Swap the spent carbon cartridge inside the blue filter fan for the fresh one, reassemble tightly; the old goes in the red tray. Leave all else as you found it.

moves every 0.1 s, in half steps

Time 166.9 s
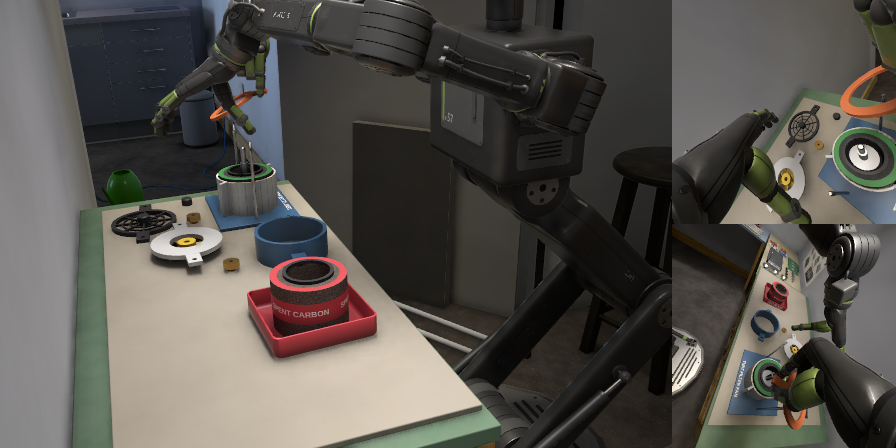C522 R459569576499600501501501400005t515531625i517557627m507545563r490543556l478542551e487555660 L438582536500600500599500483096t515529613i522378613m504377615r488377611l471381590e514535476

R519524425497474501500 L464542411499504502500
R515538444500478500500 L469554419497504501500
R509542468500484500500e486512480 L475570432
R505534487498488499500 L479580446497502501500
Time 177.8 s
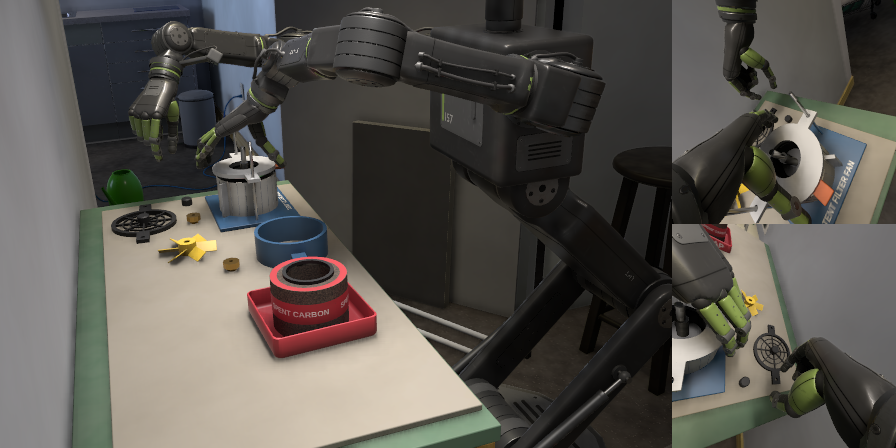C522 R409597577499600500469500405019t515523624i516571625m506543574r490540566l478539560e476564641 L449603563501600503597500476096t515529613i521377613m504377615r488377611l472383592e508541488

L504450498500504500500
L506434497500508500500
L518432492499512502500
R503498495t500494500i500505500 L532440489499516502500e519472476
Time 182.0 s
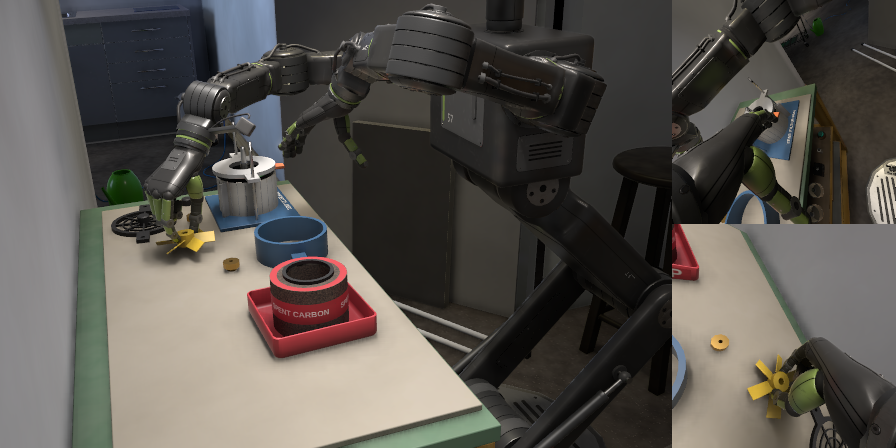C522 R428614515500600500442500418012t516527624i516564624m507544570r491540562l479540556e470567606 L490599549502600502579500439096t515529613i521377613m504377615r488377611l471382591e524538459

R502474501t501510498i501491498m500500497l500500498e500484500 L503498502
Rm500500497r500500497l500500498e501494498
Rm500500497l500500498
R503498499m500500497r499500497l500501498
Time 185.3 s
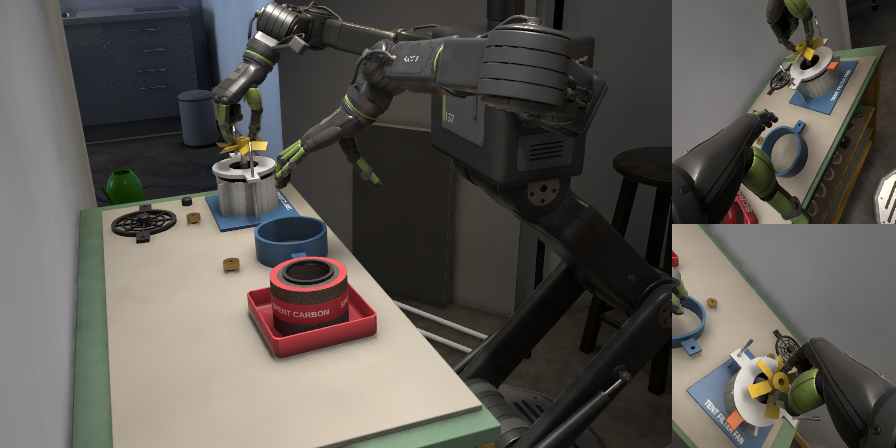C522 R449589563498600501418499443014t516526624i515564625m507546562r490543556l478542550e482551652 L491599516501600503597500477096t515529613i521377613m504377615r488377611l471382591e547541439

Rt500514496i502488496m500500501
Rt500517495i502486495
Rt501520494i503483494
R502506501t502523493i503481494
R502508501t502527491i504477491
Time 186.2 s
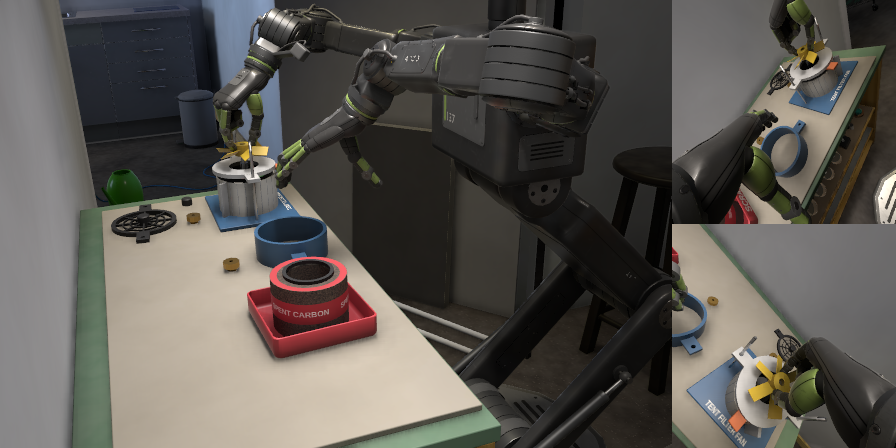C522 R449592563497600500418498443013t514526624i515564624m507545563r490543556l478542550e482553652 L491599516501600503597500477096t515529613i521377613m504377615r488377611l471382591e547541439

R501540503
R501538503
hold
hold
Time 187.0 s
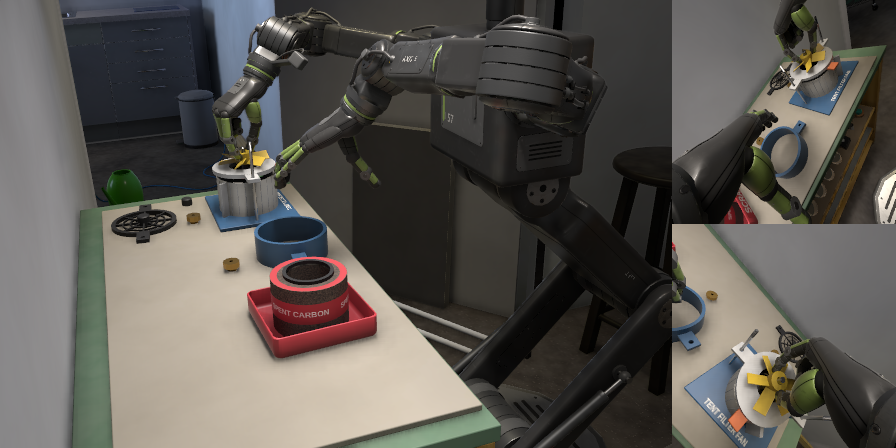C522 R448595563498600501417499444009t508528623i530559624m507546563r490543556l478542550e482555652 L490599516501600503597500477096t515529613i521377613m504377615r488377611l471382591e547541439

Rt512526491i490477489
Rt514526491
R504500498t517526491i492476488
R499498502i497475488
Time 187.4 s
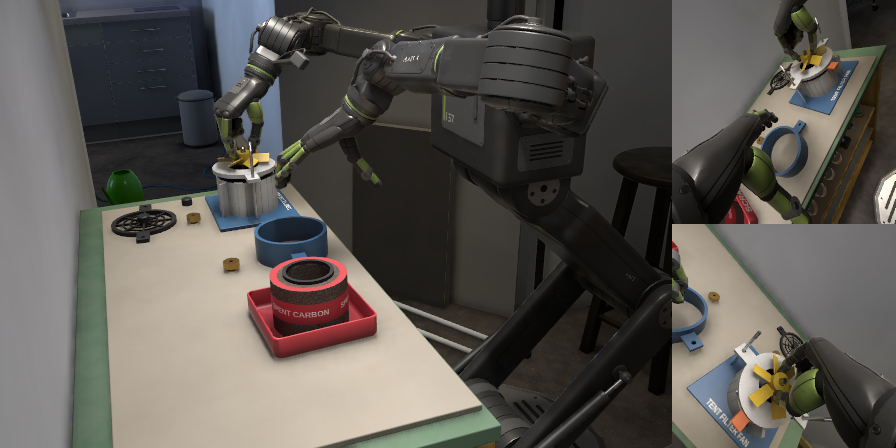C522 R449595563498600501418499443013t514526624i517563625m507546563r490543556l478542550e482555652 L491599515501600503597500477096t515529613i521377613m504377615r488377611l471382591e547541439

R498498503t510522494i500479492
R499498502t498508498i501493498
Rt492500499i501501500
Rt492498499i502503500
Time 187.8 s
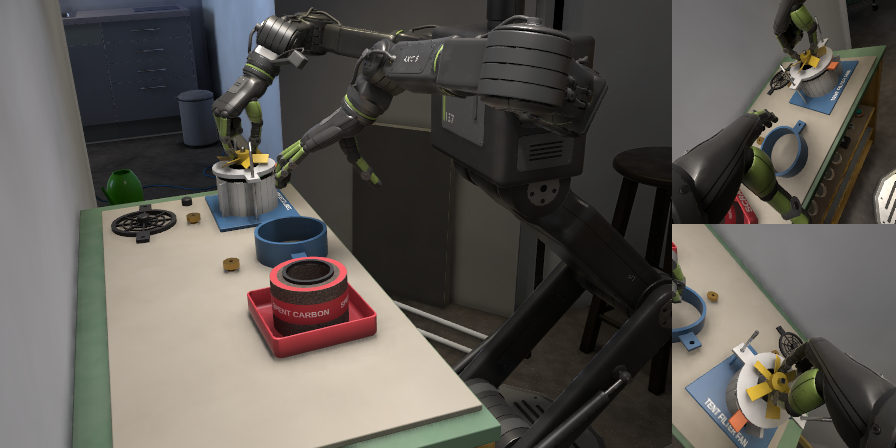C522 R448595563498600501418499443015t514524624i519564625m507546563r490543556l478542550e482555652 L491599515501600503597500477096t515529613i521377613m504377615r488377611l471382591e547541439

R502498501t494497499i501504500
Rt499490500i500512501m500499505r500498504l501498502
Rt501490500i497512500m500498507l500498505
Rt503492501i496507500m500498508r500498507l500499504
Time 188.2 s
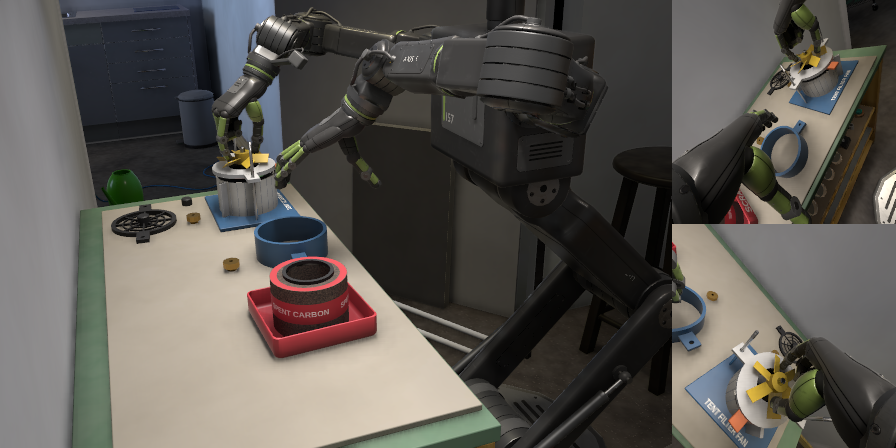C522 R448595563499600501417499444030t512515624i518576625m507544569r490541559l478540554e482555652 L491599516501600503597500477096t515529613i521377613m504377615r488377611l471382591e547541439

Rt503500501m500500506r500500504l500499506
Rr500500504
Rt501503500l501500504
Ri499500500m500500501r500500502
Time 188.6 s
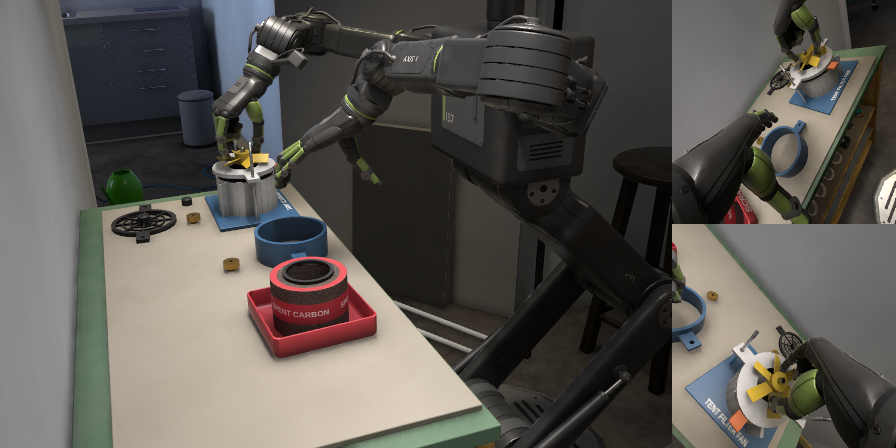C522 R448595563498600501418499443029t515516625i516577625m507544573r490541564l479539559e482555652 L491599516501600503597500477096t515529613i521377613m504377615r488377611l471382591e547541439

R502494501
R502486501r500499501
R503476499r500499501
R503470499e501484498
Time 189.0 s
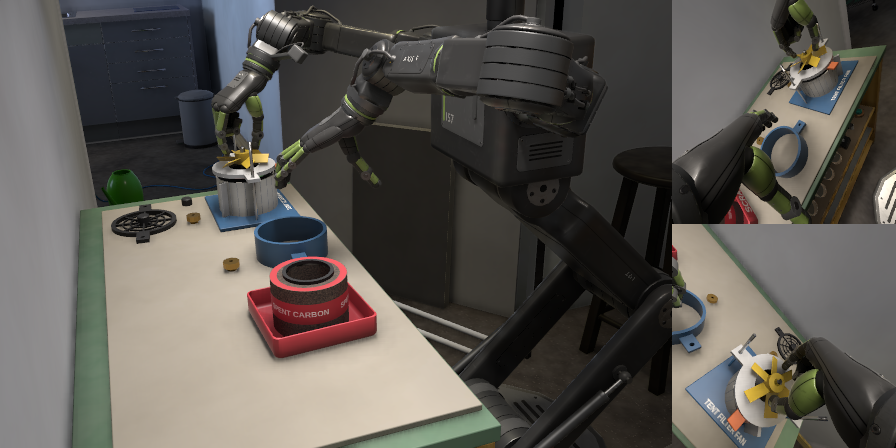C522 R448592563498600501418499443028t515517624i515577625m507544574r490540566l479539560e482554652 L491599516501600503597500477096t515529613i521377613m504377615r488377611l471382591e547541439

R500470500e501484498
R500482500e501488498
hold
R503498499
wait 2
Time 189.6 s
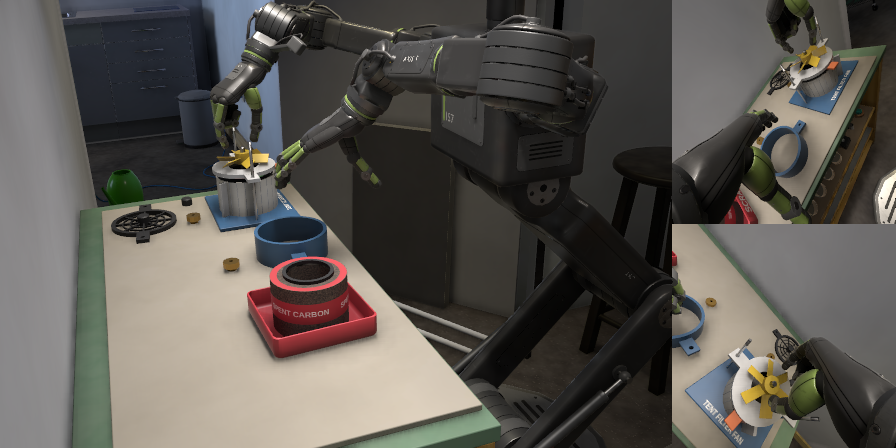C522 R448589563498600501417499444028t515517624i515577625m507544574r490540566l479539560e482551652 L491599516501600503597500477096t515529613i521377613m504377615r488377611l471382591e547541439

Rt500497501i501504501m499500505
Rt500488501i503514501m498504522
Rt500479500i505523500m498527543
Rt501476498i505522498m500552543
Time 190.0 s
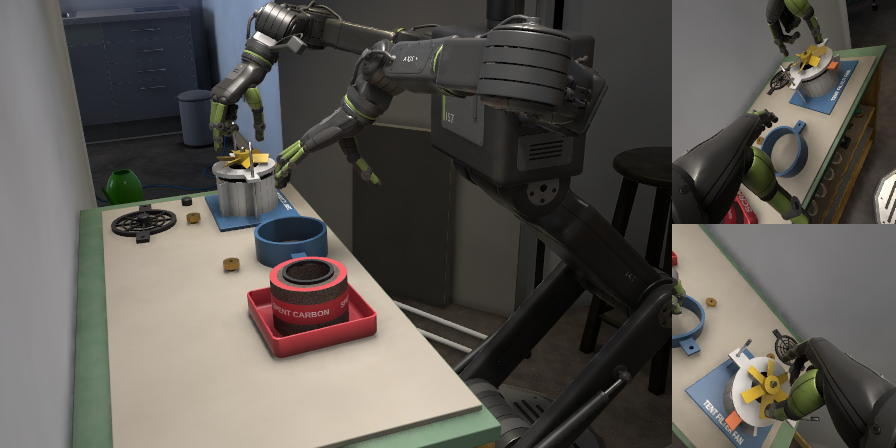C522 R448589563498600501418499443062t515501625i519597626m505558611r490540566l479539560e482551652 L491599516501600503597500477096t515529613i521377613m504377615r488377611l471382591e547541439

Rt501483497i502513497m501554525
Ri504505498m501533505
Rt500497499m501515499
Rm501506500
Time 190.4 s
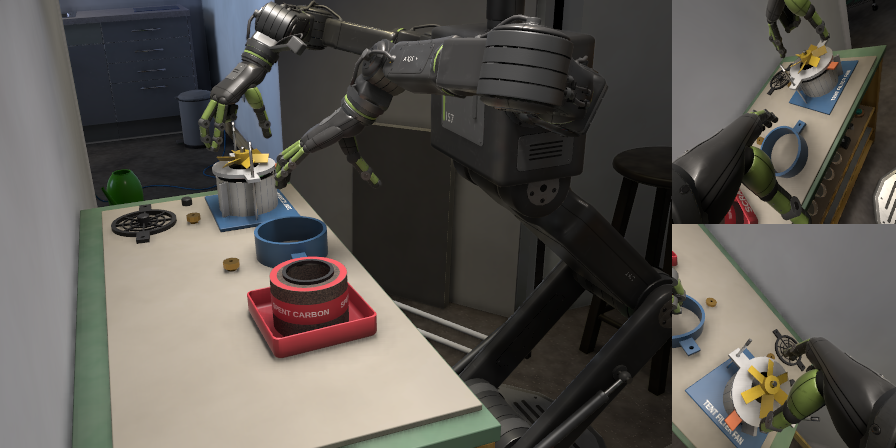C522 R448589563498600501418499443096t515488623i523602626m506604625r490540566l479539560e482551652 L491599516501600503597500477096t515529613i521377613m504377615r488377611l471382591e547541439

hold
hold
hold
R501482503500492500500t500516502i500492500m500489500
R496466502500486500500t500517502i500491500m500488500
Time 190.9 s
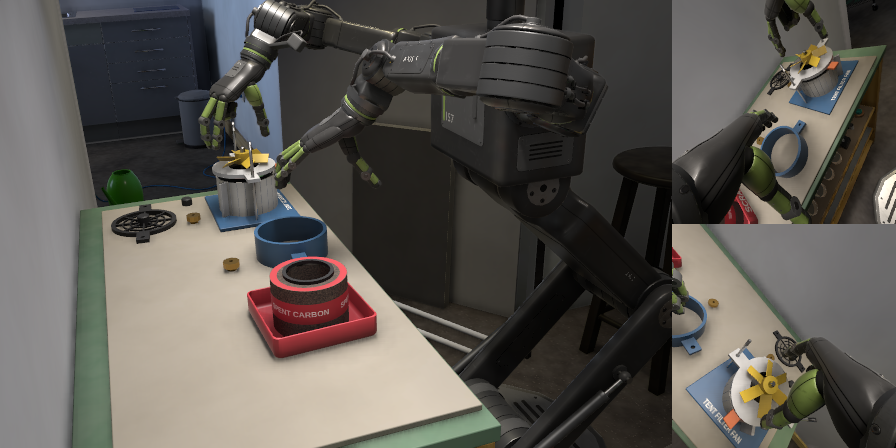C522 R448587563498600501420499440086t515496624i523596626m507599625r490540566l479539560e483551652 L491599516501600503597500477096t515529613i521377613m504377615r488377611l471382591e547541439

R482454508499478502500t500515501i500491499m500488500
R464450514499472502500t500511500i500492499m500488500
R446460521498468499500t500511500i500489500m500488500
R434474526498464499500t500512500i500488500m500488500
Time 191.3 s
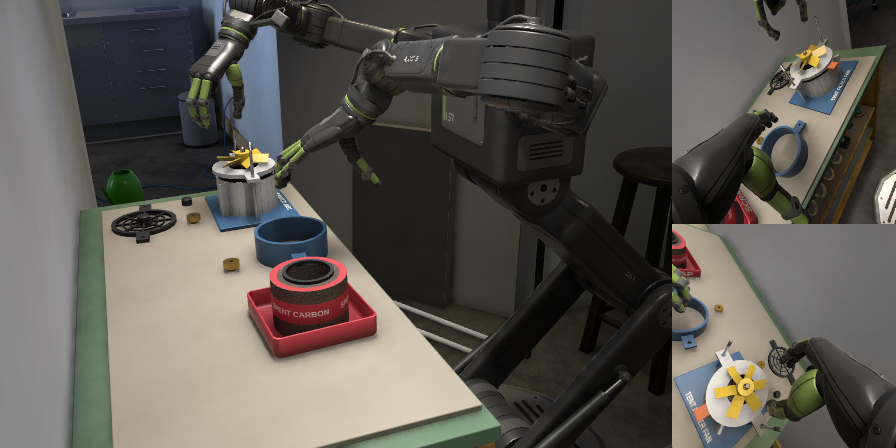C522 R439578567499600500434499425056t515512625i523584626m507584625r490540566l479539560e483550653 L491599516501600503597500477096t515529613i521377613m504377615r488377611l471382591e547541439

R431494527500464500500t500510500i500488500m500488500
R432510525500466500500t500509500i500489500m500488500
R438530522500466500500t500501500i500498500m500498500
R449546519499466502500t500509498i500495499m499495499r500500498l500500498
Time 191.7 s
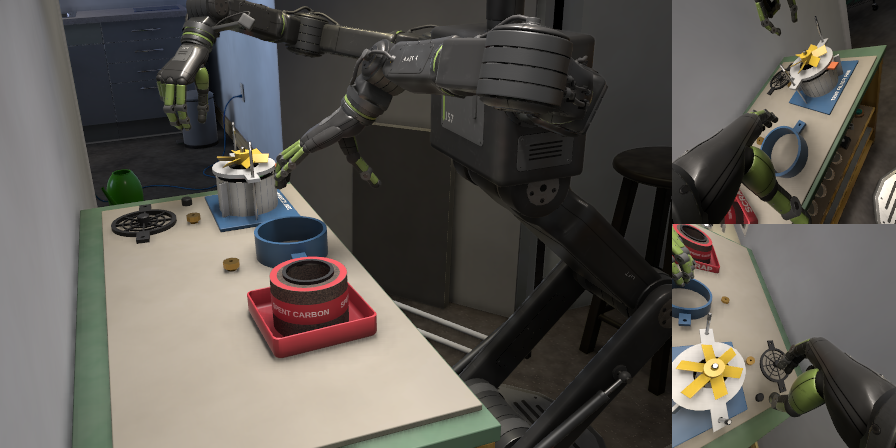C522 R424582572499600500455500411038t515521625i523573625m507574625r490540566l479539560e481555650 L491599516501600503597500477096t515529613i521377613m504377615r488377611l471382591e547541439

R460562516499466502500t500502499i500498499m500498499r500501500l500499500
R470570512499464502500t500509498i500494499m500493498r500500499l500500499e488532481
R479578508502464501500t500501500i500500501m500499500r500500501l500500501
R487578506502464501500t501509499i500497500m500496500r500500499l500501499
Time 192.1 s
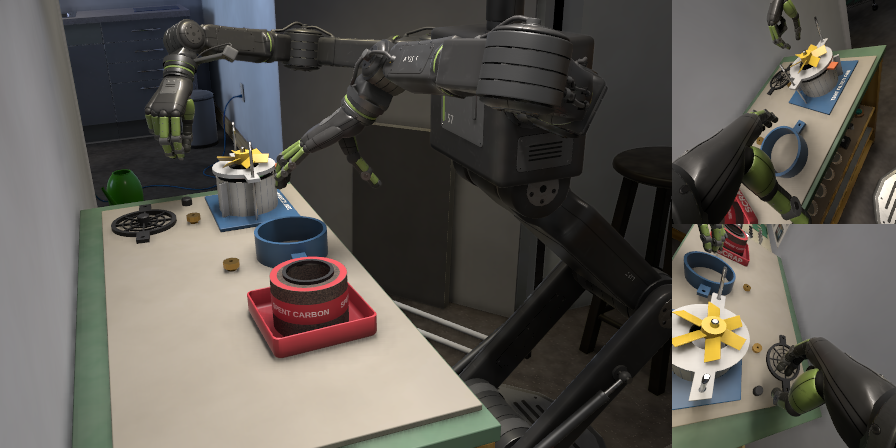C522 R418599574499600500480500402026t515528623i523570625m506569624r490540565l479539559e478562646 L491599516501600503597500477096t515529613i521377613m504377615r488377611l471382591e547541439

R495576501500464500500t500495501i500501500m500502501r500500501l500500501
R497568501499468502500i500501500m500502501
R500554500499476502500
R502534501500484500500
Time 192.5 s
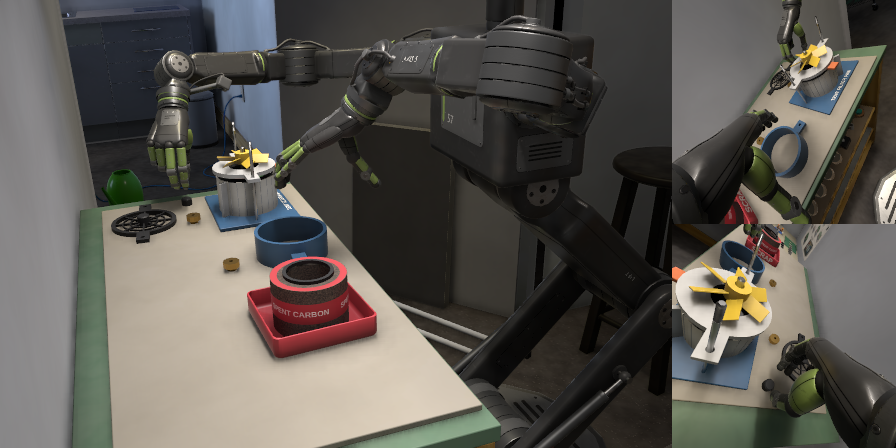C522 R417612575499600499501499400031t515523624i523570625m506570625r490540566l478539560e476570641 L491599516501600503597500477096t515529613i521377613m504377615r488377611l471382591e547541439

R502516501500492500500
hold
hold
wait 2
R503508499502498501500
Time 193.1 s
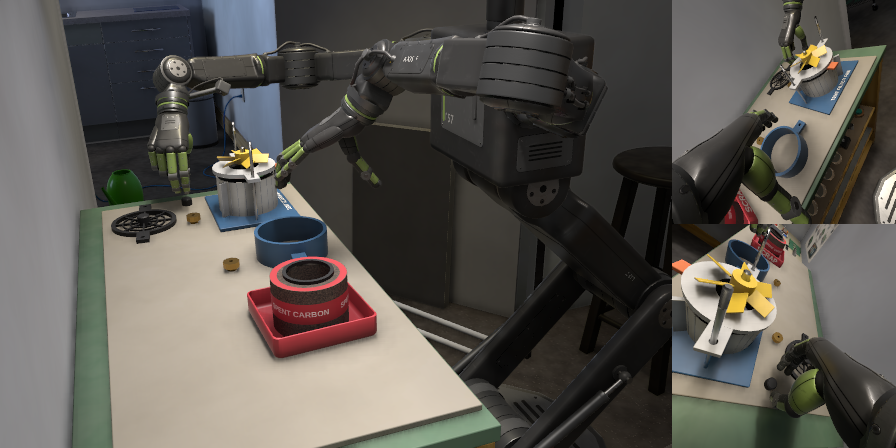C522 R417614575499600499503499400032t515523624i523570625m506570625r490540566l478539560e475571640 L491599516501600503597500477096t515529613i521377613m504377615r488377611l471382591e547541439

R502520497503498499500
R502528497
R503528499t500505500i500496500m500495500
R503522499e499506497
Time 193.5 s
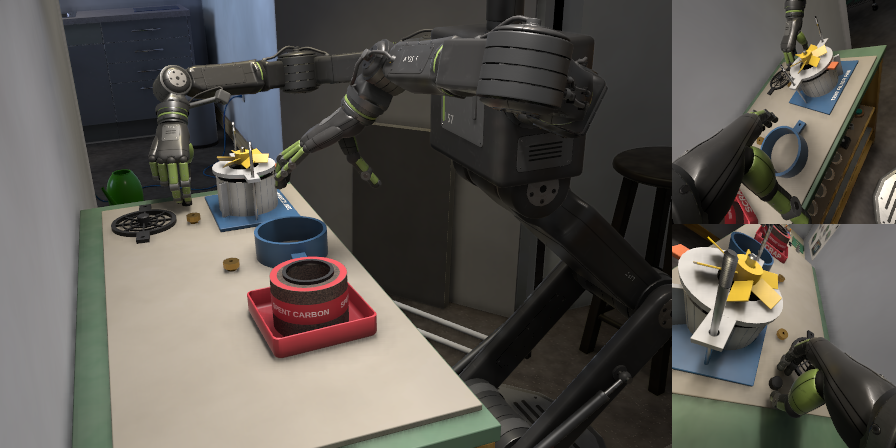C522 R417619574500600500504500400030t515524624i523569625m506569625r490540566l478539560e475574638 L491599516501600503597500477096t515529613i521377613m504377615r488377611l471382591e547541439

R503514499i500496500m500495500e498500496
R503506499t500504500i500496500m500495500
Ri500496500m500495500
Rt500504500i500496500m500495500
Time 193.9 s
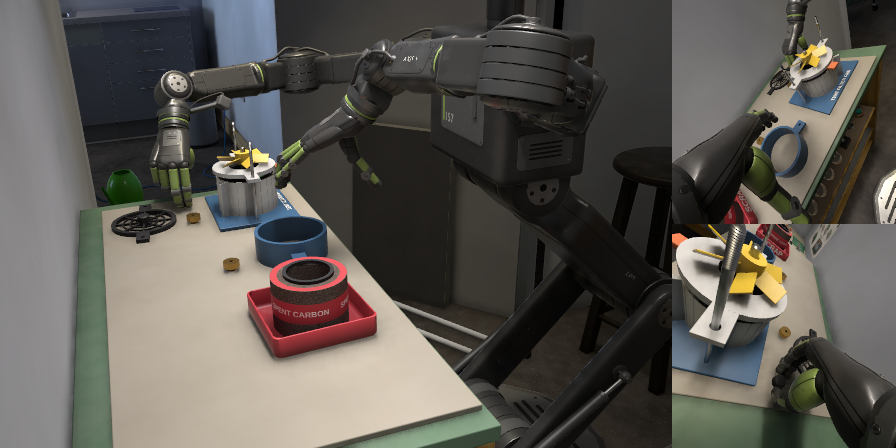C522 R417621574499600500504500400019t515530624i523564625m506563626r490540566l478539560e475573638 L491599516501600503597500477096t515529613i521377613m504377615r488377611l471382591e547541439

Rt500504500i500496500m500494500
Rt500501500i500495500m500494499
R502498504i500499500m500498499
R502488504t501509498i500497499m500496498r500500499l501500499
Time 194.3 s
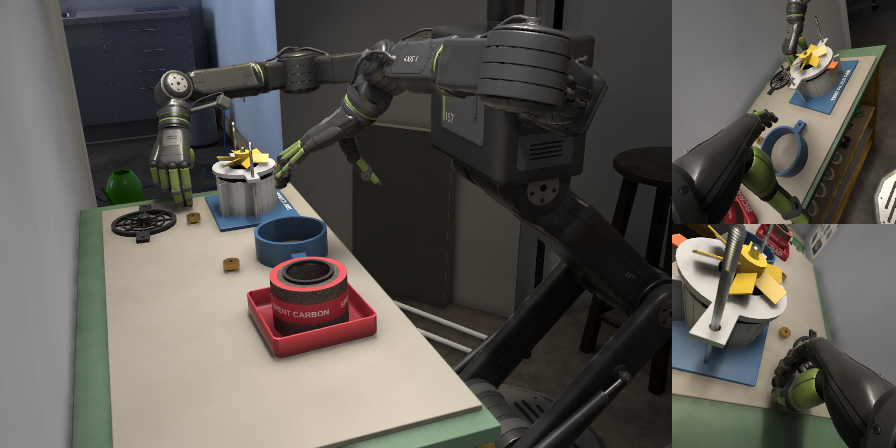C522 R417621574499600500504500400015t515529625i524560626m506560626r490540566l478539560e475573639 L491599515501600503597500477096t515529613i521377613m504377615r488377611l471382591e547541439

R502474501t502518494i499494497m499494496r500500497l501500497
R501462498t502523492i498491497m499491496
R503460499t502520493i498490497r500500497l501500497
R503474499i498489496m500490496r500500497l501500497
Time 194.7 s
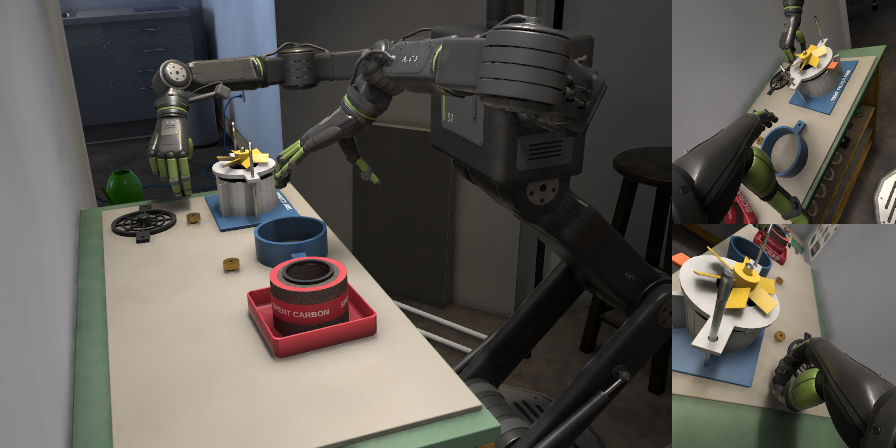C522 R417615574500600500504500400011t516534624i524561625m506559625r490540563l479539557e475571639 L491599516501600503597500477096t515529613i521377613m504377615r488377611l471382591e547541439

Rr500500497
Rr500500497l500500498
hold
R503494499r500501497l500500498 L500500500r500501501l500500499
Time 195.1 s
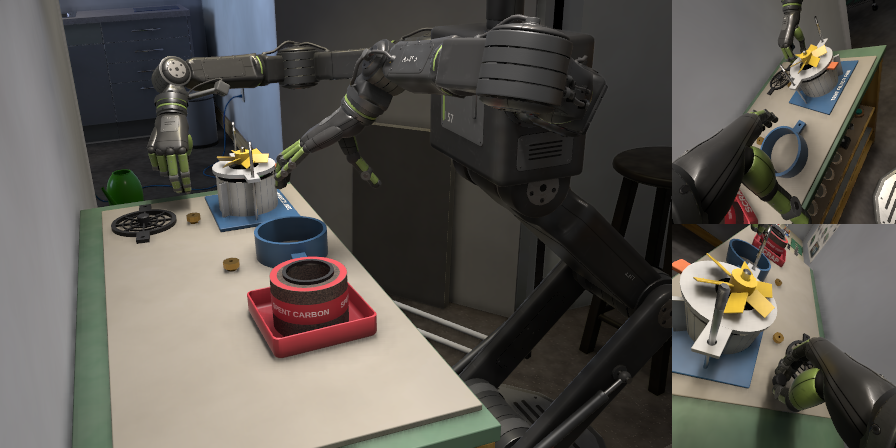C522 R417614574500600500504500400011t516533624i524560625m506559625r491540559l479539554e475571639 L491599516501600503597500477096t515529613i521377613m504377615r488377611l471382591e547541439

R503480499500506500500 L485508494497498501500t500496502i500502501m500502501
R505464499500514500500 L466516487t500499501i500501501m500501501
R511444497499522502500m500491496r499501499l500501499 L446526482496498502500t500495503i500503502m500502501l500498498
R519428495499528502500 L433534476496500502500t500488506i500507503m500505501
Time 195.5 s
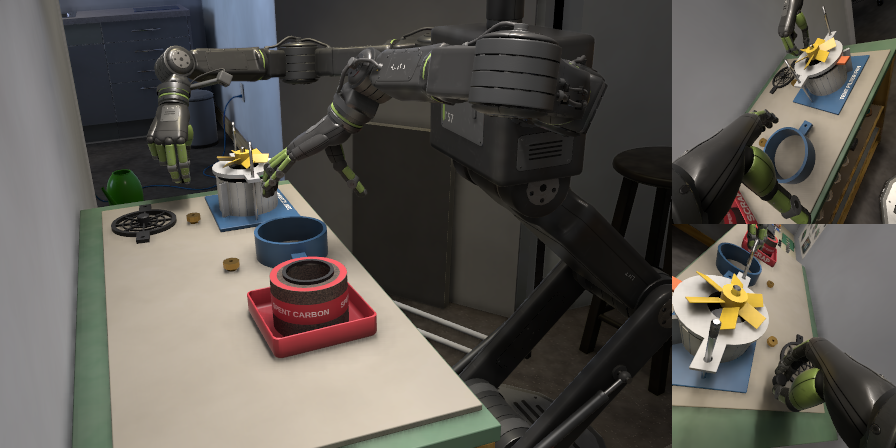C522 R418607574499600500494500400011t516533624i524560625m506559625r490541557l479540552e476568642 L483603513500600501598500478096t515526615i521379614m504378616r488378612l472384593e544543440

R533422492497532501500e515462537 L442530480496500502500t500502499i500499500m501500500
R546426485497532501500m499491496r500501499l500501499e521460540 L461520484496498502500i500497499m500498500
R562436481497534501500 L483510493
R573448478498534499500 L497502498499500502500
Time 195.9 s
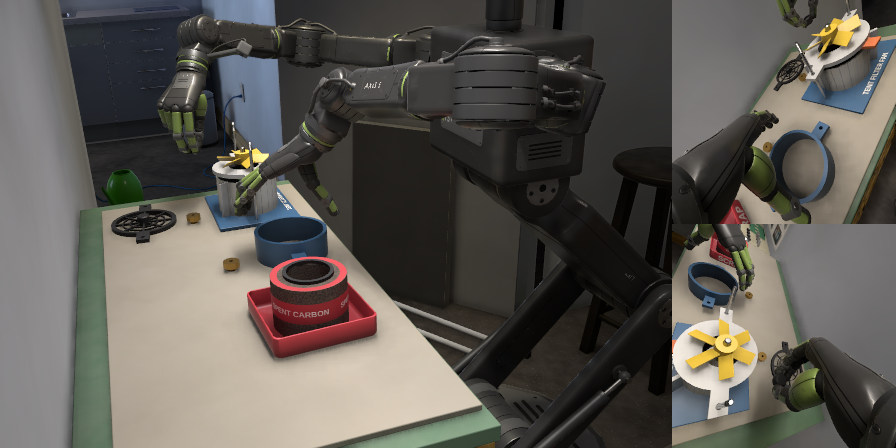C522 R427592571498600498471498404011t515533624i524560625m506559625r490542556l478541551e480560651 L474608510500600499598500479096t515527614i521379614m504378616r488378612l472382592e540547441

R580460475498534499500
R581472473500534500500
R575484475499532502500
R566496479497528501500
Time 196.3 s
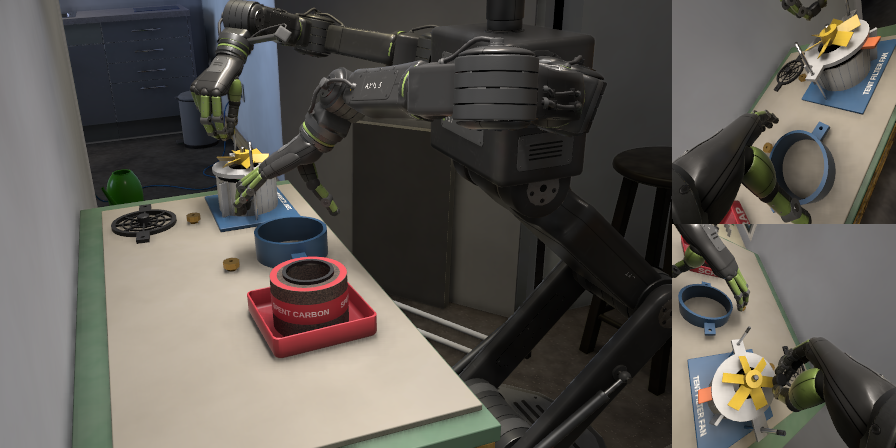C522 R443586566497600498449497414011t515533624i524560625m506559625r490542556l478541551e484555656 L474608510499600499598501479096t515528614i521379614m504378616r488378612l472382592e540547442

R546510485498520499500
R525516494501514498500
R511512497
R505504499500502500500
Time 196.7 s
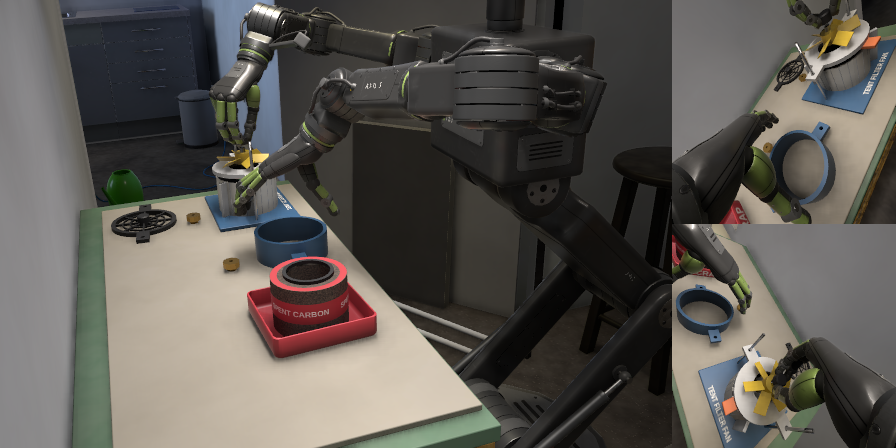C522 R449589563497600498439496421011t515533624i524560625m506559625r490542556l478541551e485555657 L474608510499600499598501479096t515528614i521379614m504378616r488378612l472382592e540547442

hold
hold
R502500501499500502500 L503508499
R501504503498502503500 L504520498
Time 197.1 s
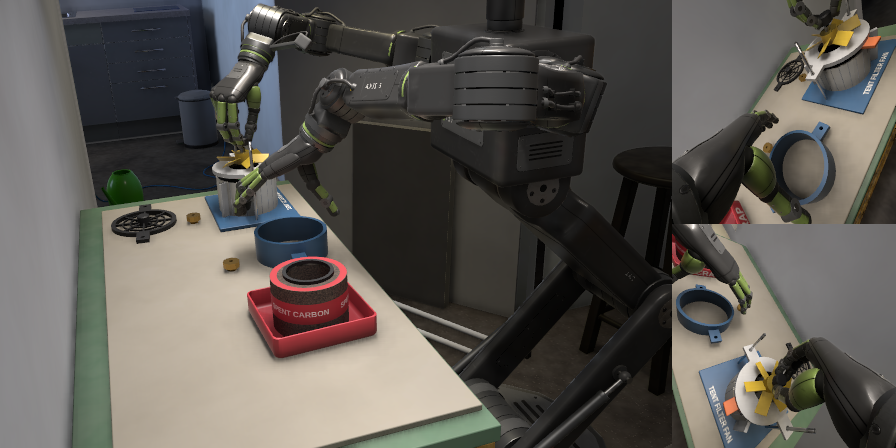C522 R450589563496600497439496421011t515533624i524560625m506559625r490542556l478541551e485556657 L474608510499600499598501479096t515528614i521379614m504378616r488378612l472382592e540547441

R499508502 L504530498501502498500e495512501
R501510498499500502500 L503528499t500496502i500506504m500506504r500506504l500505505e494510503
R503506499 L502522501t500495503
L503518499i500506504m500506504r500506504l500505504
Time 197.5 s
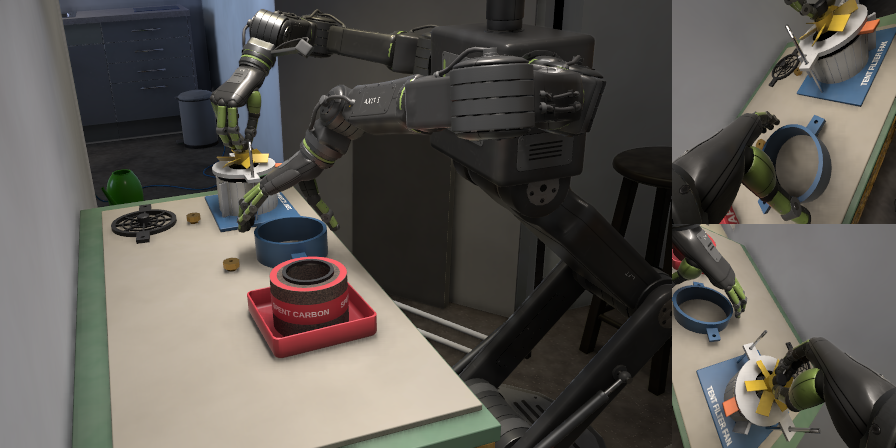C522 R449591564495600497439494421011t515533624i524560625m506559625r490542556l478541551e485557658 L474615510500600499598500478096t515525616i521383617m504383619r488382615l472387596e539549441

Li500505503m500505503r500505503l500506504
Lt500498501i500505503m500505503r500505503l500510506
L502498501t500497501i500505503m500505503r500505503
Lt500496502i500501501m500505503r500505503l500505503
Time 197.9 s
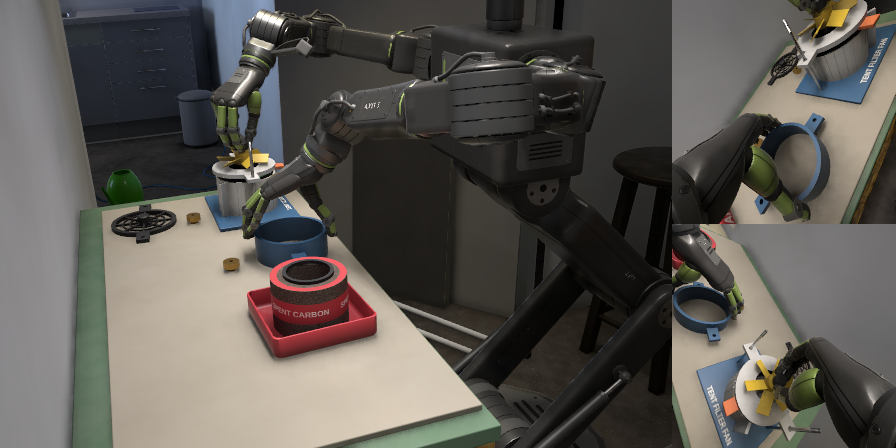C522 R449591564495600497439494421011t515533624i524560625m506559625r490542556l478541551e485557658 L474616509500600499598500478096t515521618i521388621m504388623r488388619l473401605e539550441

Lt500496502i500499499m500506502r500505503l500505503
Lt500498501i500504501m500501500r500505502l499495497
Lt500491503i500509503m500503500
Lt500483505i500511504m500507501
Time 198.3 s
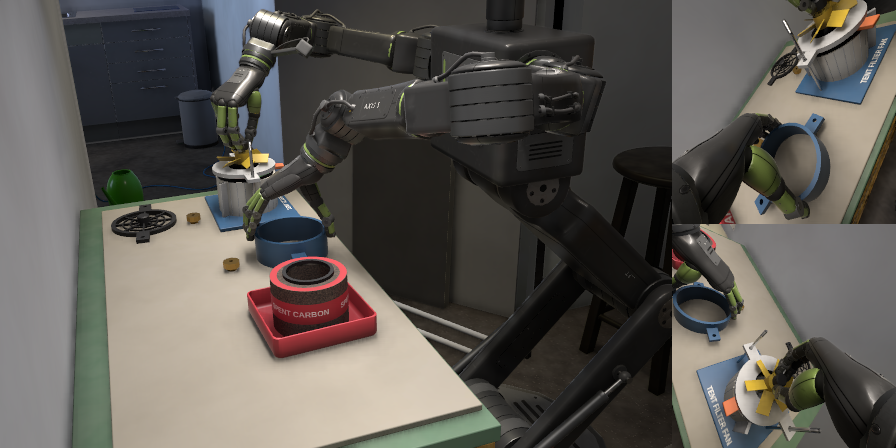C522 R449591564495600497439494421011t515533624i524560625m506559625r490542556l478541551e485557658 L474616510500600499598500478096t515519619i521389621m504389623r488393622l472399604e539550441

Lt501481505i500511504m500508501r500503501
L502498501t501483504i499512504r500504501
L502486501
L500474500m501509501
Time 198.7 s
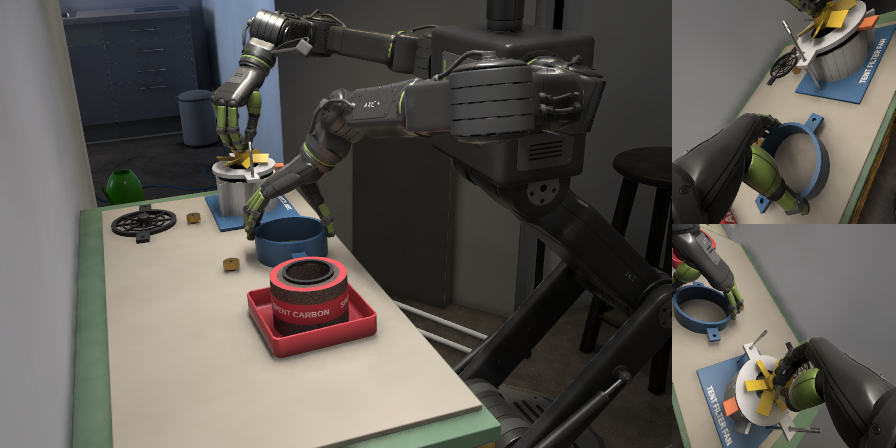C522 R449591564495600497439494421011t515533624i524560625m506559625r490542556l478541551e485557658 L474615510501600499597499478096t516516621i521388621m503389623r488393621l472397603e539550441

L500464500t498485503
L503462499
L503474499
L502488501t496486503i500514505m501510502
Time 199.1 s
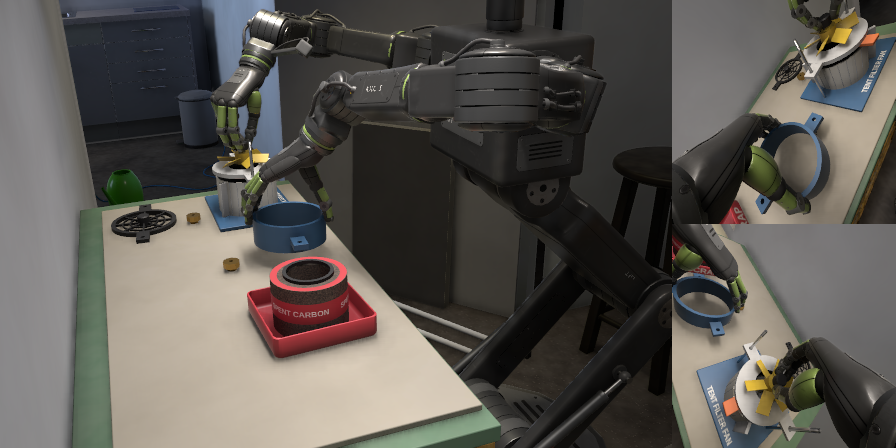C522 R449591564495600497439494421011t515533624i524560625m506559625r490542556l478541551e485557658 L474609509500600499598500478096t517516621i521388621m503389623r488393622l472397603e540547441

hold
hold
R503500499
R503504499t501515495i498492497m500494498r500501500
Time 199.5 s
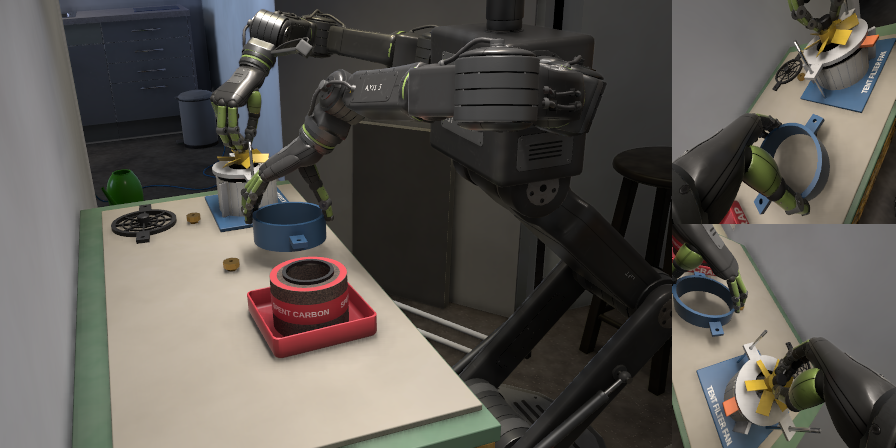C522 R449591564495600497439494421011t515533624i524560625m506559625r490542556l478541551e485557658 L474608510500600499598500478096t515517621i521389622m504389623r488393622l472397603e540547441

Rt500505498i499497499m500498499
Rt500499500i500501500m500501500r500499500 Lt496486502r501505501
Rt500497500i500503500m500503500r500499500
Ri500503500
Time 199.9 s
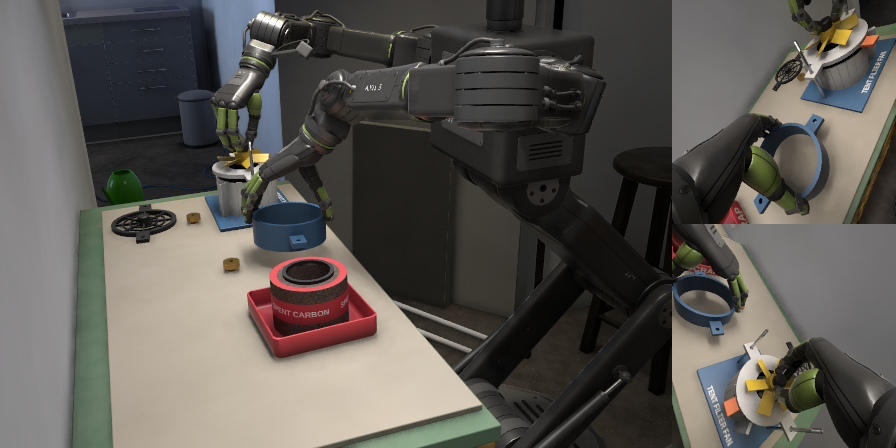C522 R449592564495600497439494421015t515531624i524562625m506561625r490542556l478541551e485557658 L474608510500600499598500478096t515516621i522388621m504389623r488393621l472397603e540547441

hold
R502496501
R502488501m500502500r500499502l500499502
R503478499t500499500r500499506l500498505
